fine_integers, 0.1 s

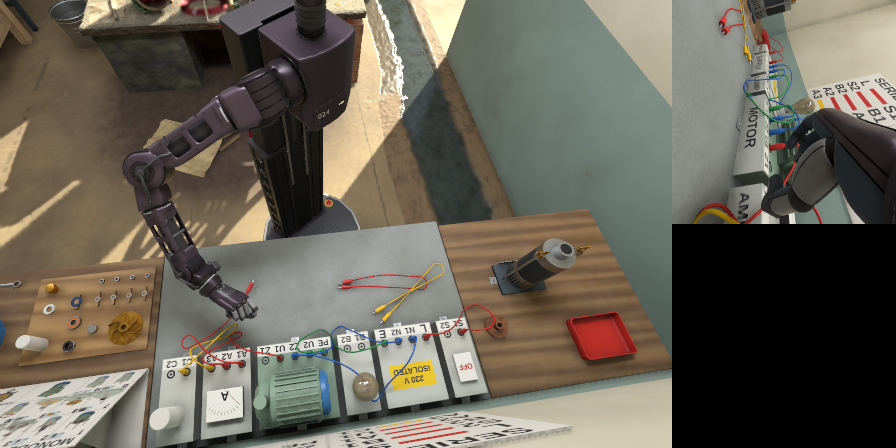R 317 -500 98, 61 -26 -75, 71 61 36, 21, tips 14 16 91, 14 62 92, 5 36 62, -8 34 55, -18 33 50. Base. Camera 598 -461 1026, -31 33 -89, 68 73 3
31747,-49961,9779,11431,21331,754,2081,1379,1589,9052,1357,6228,9151,525,3633,6238,-835,3423,5498,-1808,3281,5009,0,0,0

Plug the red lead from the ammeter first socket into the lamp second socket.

28548,-47823,8356,12340,23691,2683,2072,1335,1547,9004,1291,6268,9139,526,3635,6248,-837,3425,5513,-1751,3307,4933,11,13,0
